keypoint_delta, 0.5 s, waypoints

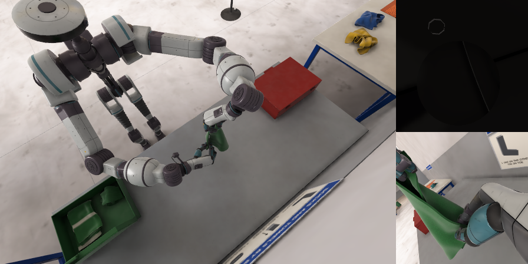R -11 948 363, 25 42 87, 96 1 -28, 0, tips 21 45 154, 30 65 155, 6 64 154. L 24 782 392, 3 100 1, 99 -3 15, 0, tips 19 -47 154, 30 -63 155, 6 -61 154. Base. Camera 1988, -6 90 42, 100 7 0

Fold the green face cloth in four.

R471487495533525476531524470t504535485i498476489m501490495 L507502465492501506494500498t506465485i499523490m501509496 B500500500
